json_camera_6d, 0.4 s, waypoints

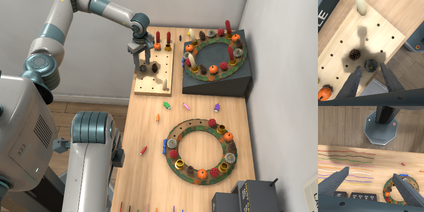R -125 194 735, 0 57 82, 14 -81 57, 128. L -83 -209 1390, 0 57 82, -74 55 -39, 56. Base. Camera 1091, -1 -57 -82
{"right": {"position": [-0.125, 0.194, 0.735], "rotation": [-0.990, -0.114, 0.083, 0.141, -0.812, 0.567], "gripper": 0.128}, "left": {"position": [-0.083, -0.209, 1.390], "rotation": [0.676, 0.604, -0.422, -0.737, 0.554, -0.388], "gripper": 0.056}, "base": [0.000, 0.000, 0.000]}

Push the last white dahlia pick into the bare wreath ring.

{"right": {"position": [-0.125, 0.195, 0.735], "rotation": [-0.990, -0.114, 0.083, 0.141, -0.812, 0.566], "gripper": 0.128}, "left": {"position": [-0.083, -0.194, 1.411], "rotation": [0.676, 0.602, -0.425, -0.737, 0.556, -0.384], "gripper": 0.056}, "base": [0.000, 0.000, 0.000]}
